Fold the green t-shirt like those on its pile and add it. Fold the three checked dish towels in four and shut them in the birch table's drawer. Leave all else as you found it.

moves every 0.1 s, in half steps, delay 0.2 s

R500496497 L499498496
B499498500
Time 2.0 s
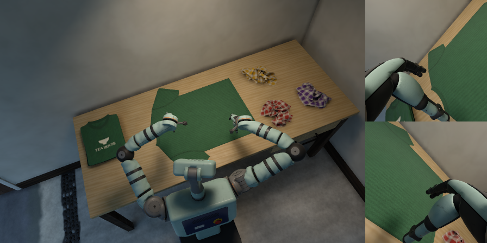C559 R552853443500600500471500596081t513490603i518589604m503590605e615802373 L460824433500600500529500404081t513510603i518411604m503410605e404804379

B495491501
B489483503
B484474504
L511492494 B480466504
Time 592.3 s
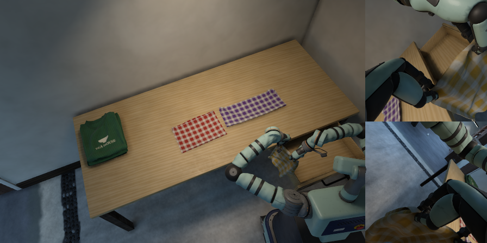C559 R630861385498600499406498466000t512524604i518536603m503537605e721832412 L620861411502600500409502459000t514476604i518463604m504465603e543836360

R526522508 L527522507
R533522510 L533522510
R537522511 L537522511
R540522511 L538522512
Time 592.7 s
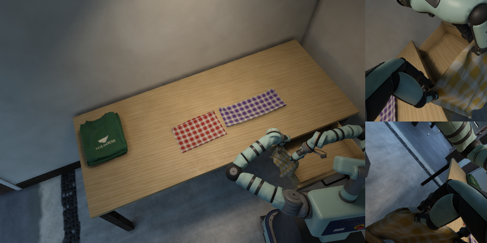C559 R634867387498600499406498466000t512524604i518536603m503537605e727837412 L624866413502600500409502459000t514476604i518463604m504465603e545839363

R540520514 L541520512
R538522512 L540522511
R537524511 L537522511501500501500
R534524511 L534524511
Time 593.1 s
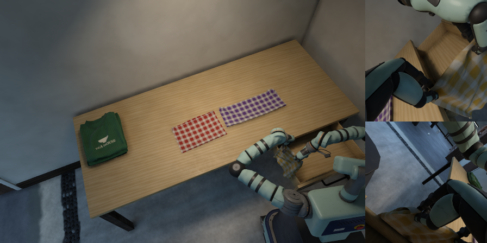C559 R642872390498600499406498466000t512524604i518536603m503537605e736842411 L633872416502600500409501459000t514476604i518463604m504465603e551844370

R533524510500500500500 L534524511500500503500
R534524511 L534524511499500504500
R535524512499500501500 L534524511e533524524
R534526511 L534524511500500503500e533526521
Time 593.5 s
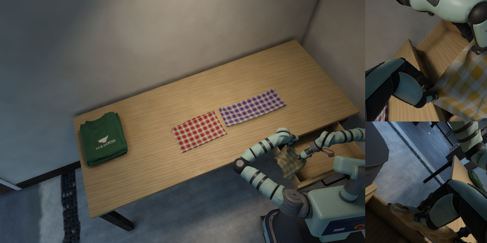C559 R650878393498600499406497466000t512524604i518536603m503537605e745846408 L640878419500600500409500459000t514476604i518463604m504465603e557847376

R531524508 L533524510
R520512506 L520512506500498503500
L506502500
hold
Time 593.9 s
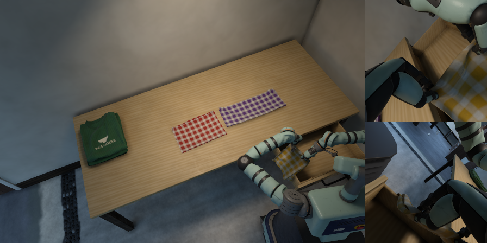C559 R657884395497600498406496466000t512524604i518536603m503537605e751850405 L647884422498600499409497459000t514476604i518463604m504465603e563851379

R499498496501500501500
R500498497
hold
hold
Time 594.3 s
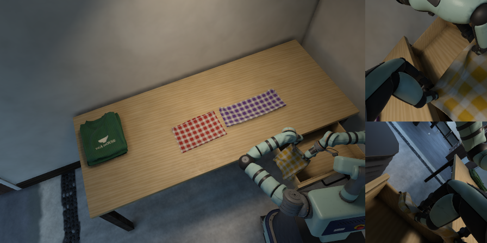C559 R657884395496600499406496466000t512524604i518536603m503537605e752850405 L647884422497600499409497459000t514476604i518463604m504465603e563851380

R503498500 L501498499
R514510503 L514508503
R528520508499500501500 L528520508499500501500
R534526511 L535526512499500504500
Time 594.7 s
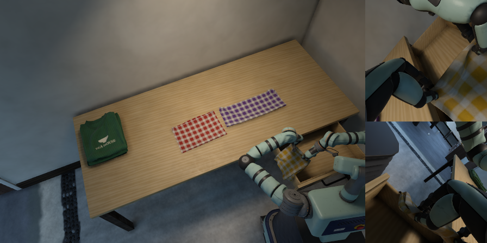C559 R658885396496600499406496466000t512524604i518536603m503537605e753851404 L648885422497600499409497459000t514476604i518463604m504465603e565852380

R535526512 L535526512
R533526510500500503500 L533524510500500503500
R531524508 L533524510500500503500
R531524511 L533524510500500503500
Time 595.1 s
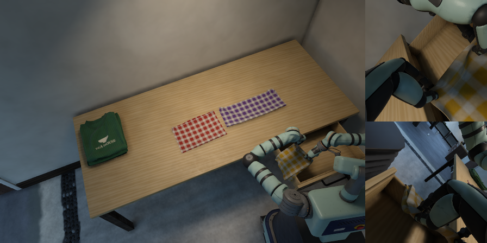C559 R665891399495600498406495466000t512524604i518536603m503537605e761855399 L655891425495600498409494459000t514476604i518463604m504465603e572855384

R531524511500500500500 L531524508499500504500
R531524511 L531524511
R531524511499500501500 L531524511499500501500
R530526510 L530524510500500503500
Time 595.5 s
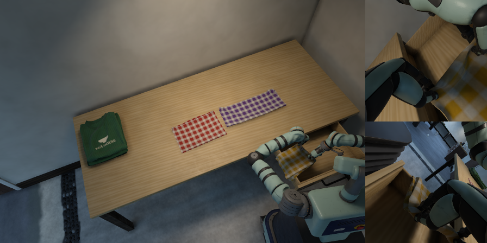C559 R672897401494600498406493466000t512524604i518536603m503537605e767857395 L662897427492600496409491459000t514476604i518463604m504465603e580857387

R530524510 L530524510500500503500
R530524510501500501500 L530524510500500503500
R530524510 L530524510500500503500
R528524508499500501500 L528522508500500503500
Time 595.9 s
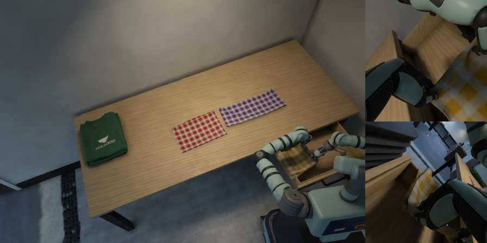C559 R679903404493600497406492466000t512524604i518536603m503537605e771859390 L669903430490599495409489459000t514476604i518463604m504465603e589860389

R528522508 L528522508500500503500
R526522508 L526522508500500503500
R524522507501500501500 L524520507500500503500
R521520507 L521520507499500501500
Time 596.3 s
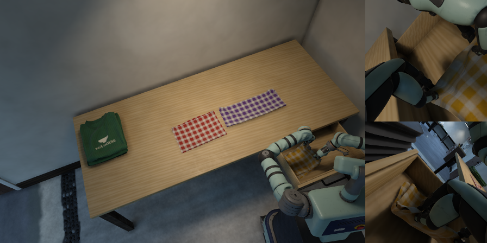C559 R685909406491600497406491466000t512524604i518537603m503537605e775861386 L675909433487599494410486460000t514476604i518463604m504465603e597862390

R521520507499500501500 L521520507499500501500
R521520507 L520518506
R518518507 L520518506501500501500
R517518506 L517518506500500503500
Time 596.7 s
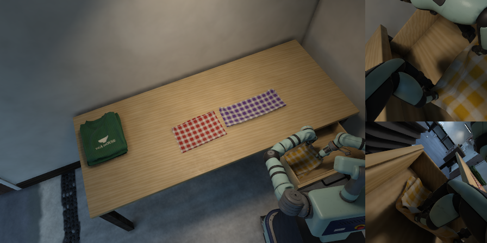C559 R690914408490599496407489466000t512524604i518537603m503537605e777863383 L680914435486599493410484460000t514476604i518463604m504465603e604863390

R516518504 L517518506
R517518506501500501500 L516518504
R516518504 L516516504
R514516503 L514516503500500503500
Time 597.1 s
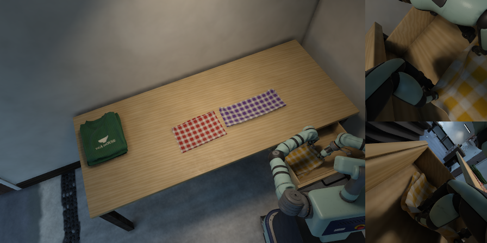C559 R694919410490599496407489466000t512524604i518536603m503537605e778865381 L685919437484598493410483460000t514476604i518463604m504465603e611865390

R514516503500500500500 L513516501
R513514504 L511514503
R510512504500500500500 L511512503
R504508501 L506506500500500500500
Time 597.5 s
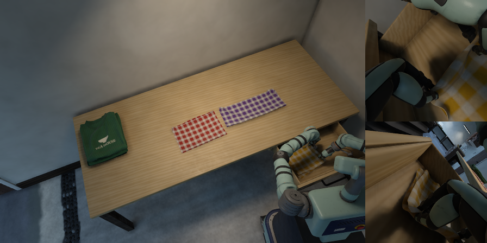C559 R698923411489599496407488466000t512524604i518536603m503537605e779866379 L688923438483598492410481460000t514476604i518463604m504465603e617865389

hold
hold
hold
hold
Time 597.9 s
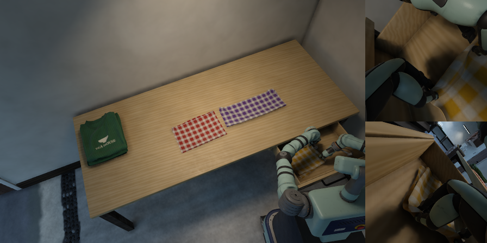C559 R699925412489599496407488466000t512524604i518536603m503537605e778867379 L689925438483598492410481460000t514476604i518463604m504465603e619866388

hold
R499496499 L497496497
L496496499
hold
R497496497
hold
R499498499
R503502500 L501502499
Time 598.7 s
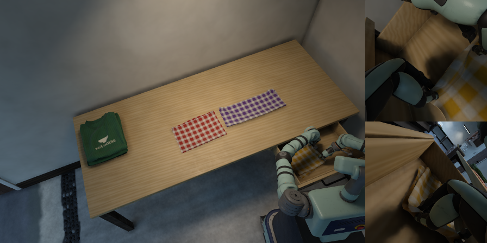C559 R699925412489599496407488466000t512524604i518537603m503537605e778867379 L689925438483598492410481460000t514476604i518463604m504465603e619866388

R506504500 L504506499
R507506501 L507506499
R506508503 L506506500
R506508503 L504506501
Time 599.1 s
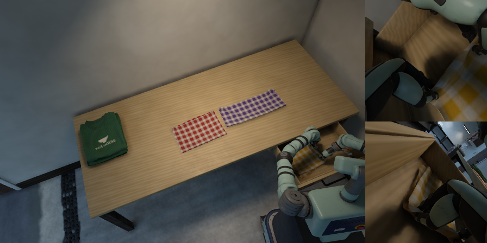C559 R700926412489599496407488466000t512524604i518536603m503537605e778867378 L690927439483598492410481460000t514476604i518463604m504465603e621866388

R506506500 L506506500
R504502499
L500498497
hold
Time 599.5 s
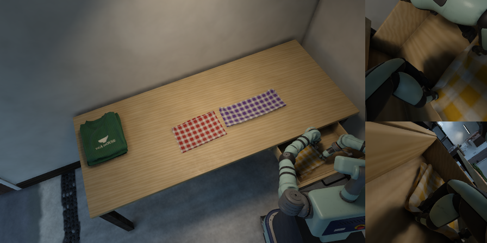C559 R701928413489599496407488466001t512524604i518536603m503537605e778868378 L691928439483598492410481460000t514476604i518463604m504465603e624866387

hold
Rt504530488i497483490 Lt503471488i497517490
Rt503522493i499492495m501498497 Lt501478493i498508496m500499499
R500498500t501505499i500511502m500511501 L499496499t500495499i500490501m499487502
Rt501492501i501523502m500523501 Lt499508501i500477502m499473504
Rt501489501i501521501m500522501 Lt499511501i499477502m499479501
Rt500489501i501518500m500514499 Li499481500m500487499
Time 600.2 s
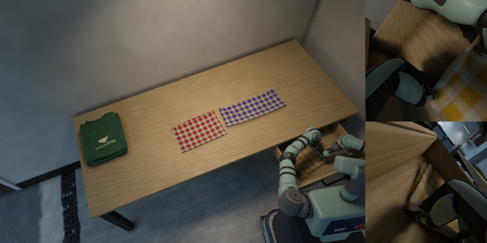C559 R702928413489599496407488466003t512527603i517543605m504544605e778868378 L692928440483598492410481460004t514474604i519458605m504456605e624866387

Rt500495500i500508499m500506499 Lt500504500i499492499m500494498
Ri500503500
Li500501500m500499500
hold
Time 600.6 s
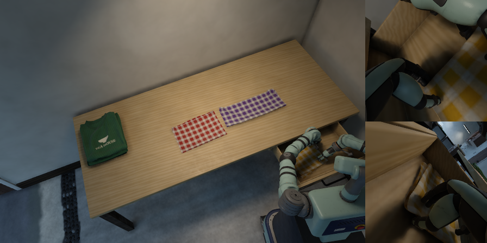C559 R702928413489599496407488466034t513516604i518563605m503562605e778868378 L692928440483598492410481460034t513484605i518437605m503438605e624866387

Li500501500
L500496497
R501496499
R503496500 L501496499
R503496500 L503496500
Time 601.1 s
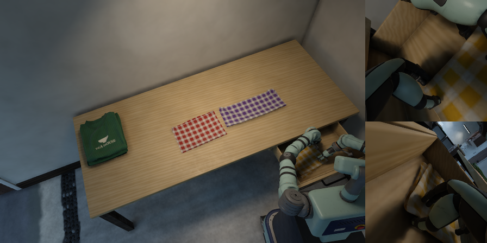C559 R702928413489599496407488466035t513516604i518563605m503563605e779868378 L692928440483598492410481460034t513484605i518438605m503438605e625866387

R506496500 L504496499e514488503
R507496501 L507494499e514484503
R511494503 L510492501501500499500e523486500
R516492504 L516490504e531486494
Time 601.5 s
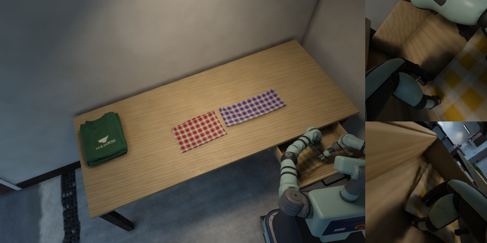C559 R703928414489599496407488466035t513516604i518563605m503563605e779868378 L693928440483598492410481460034t513484605i518438605m503438605e627864387

R518488507501500499500 L517488506503500497500e534486494
R518486507 L516486504501500496500e530486496
R511482503500500497500 L510480501503500494500e511488500
R503478500501500496500 L504474499503500494500e490490507
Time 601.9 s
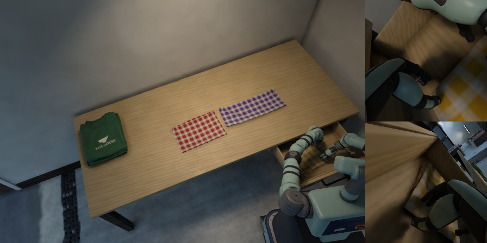C559 R707926416489599496407489466035t513516604i518563605m503563605e781866377 L697927442485599493410483460034t513484605i518438605m503438605e633861387

R499464499501500496500 L499462496504500493500e470484516
R499450499501500496500 L494450494504500493500e458482520
R497438497501500496500 L494438494503500491500e459478519
R497432494501500496500 L496432493503500491500
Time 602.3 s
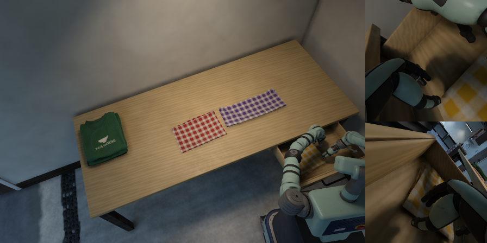C559 R708921416492600497406491466035t513516604i518563605m503563605e782861378 L698921442489599496409488460034t513484605i518438605m503438605e626857390

R496434496501500496500 L494432494503498491500
R493438496500502497500 L491438494501498493500
R486440494500504497500 L484442493501498496500
R479442490501506499500 L474442492501496496500
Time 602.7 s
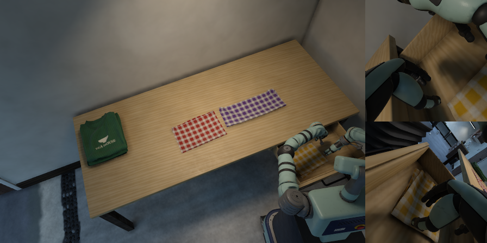C559 R707907415495600498406495466035t513516604i518563605m503563605e784852379 L697907442495600498409494459034t513484605i518438605m503438605e617851394

R466444486501506499500 L465442490501496496500
R457444483499506499500 L456442488500496497500
R449444481499506499500 L446442483500496497500
R442442479500506500500 L439442482503496497500
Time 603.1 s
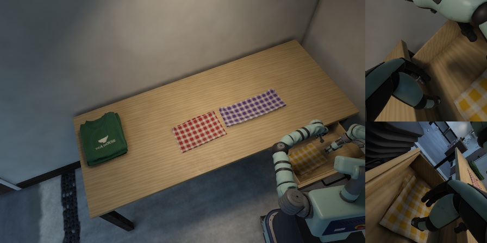C559 R702895413497600499405497470035t513516604i518563605m503563605e783847382 L692895440498600499410498456034t513484605i518438605m503438605e606845395

R435442475501504499500 L432444481501496499500
R429444472501504499500 L426444481500496497500
R425444474500506500500 L421444478500496497500
R428448474500506500500 L422448479500496497500
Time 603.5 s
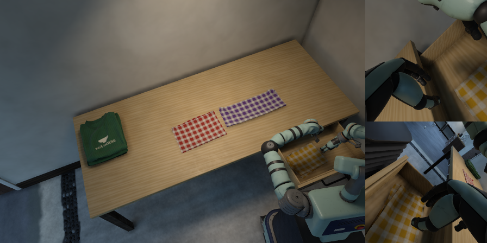C559 R689883409498600500403498474035t513516604i518563605m503563605e777843390 L678883437500600501412500453034t513484605i518438605m503438605e589839394

R453466482 L450466488
R483488492 L483488494
hold
hold
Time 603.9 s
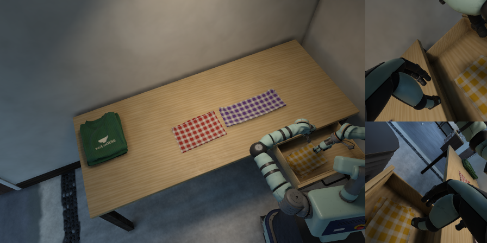C559 R676875405499600500403499477035t513516604i518563605m503563605e770841396 L665875434502600501413502451033t513484605i518438605m503438605e578835390

hold
hold
B500503501
B500513503
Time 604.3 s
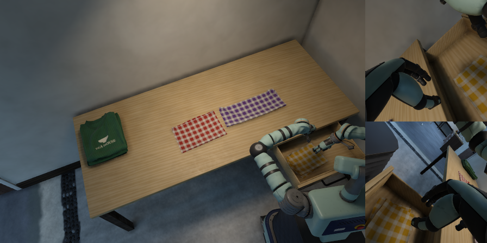C559 R677875405498600500403498477035t513516604i518563605m503563605e770841396 L666875434501600501413502451033t513484605i518438605m503438605e578835390

B499526505
B499538508
B498548511
B498556512
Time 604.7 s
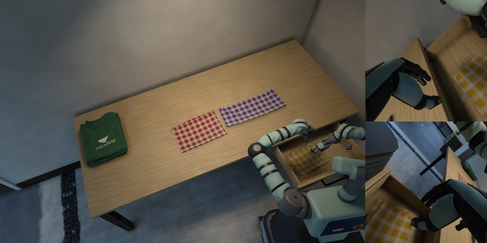C559 R669875404497600499403497476035t513516604i518563605m503563605e758841397 L657875433501600501413501450033t513484605i518438605m503438605e566835387

B497561513
B497562513
B498559513
B498553512
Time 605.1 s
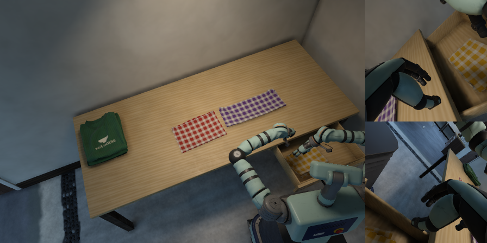C559 R639875399498600500404498472035t513516604i518563605m503563605e729841395 L627875427502600501415502447033t513484605i518438605m503438605e538835378

B498545510
B499535508
L507496499 B500522505
B500509502
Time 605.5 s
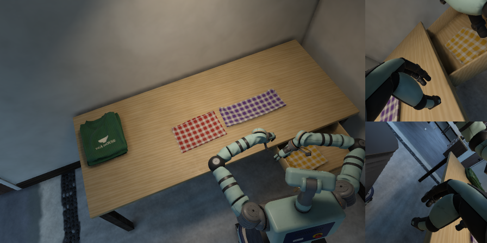C559 R613875394499600500405498469035t513516604i518563605m503563605e706841393 L600875422502600501417502444033t513484605i518438605m503438605e516835371

B505503498
R508498500 B516503493
B527505488
B537508484
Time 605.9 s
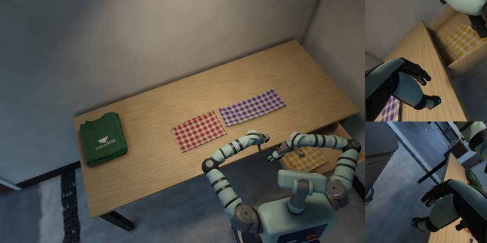C559 R610874394498600500405498469035t513516604i518563605m503563605e703841395 L597874422501600501417502444033t513484605i518438605m503438605e513835374

B546510480
B552511478
B555511477
B556511476
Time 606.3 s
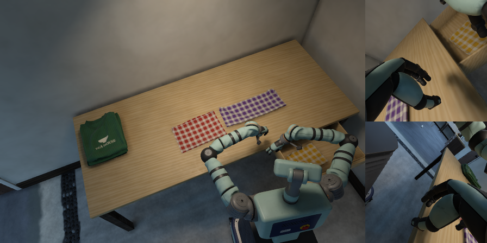C559 R608875411498600500403498474035t513516604i518563605m503563605e701841407 L595875440502600501414502448033t513484605i518438605m503438605e510836397

B555511476
B552511477
B546510480
B538508484
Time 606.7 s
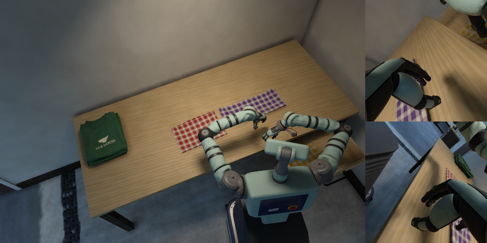C559 R607875434498600500402498481035t513516604i518563605m503563605e699841423 L597875463502600501411502455033t513484605i518438605m503438605e508835427

B528506488
B517504493
hold
hold
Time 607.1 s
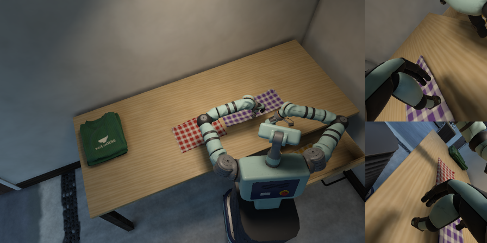C559 R607875449498600500401498486035t513516604i518563605m503563605e699840432 L598875479502600500409502459033t513484605i518438605m503438605e507835443

hold
hold
hold
hold
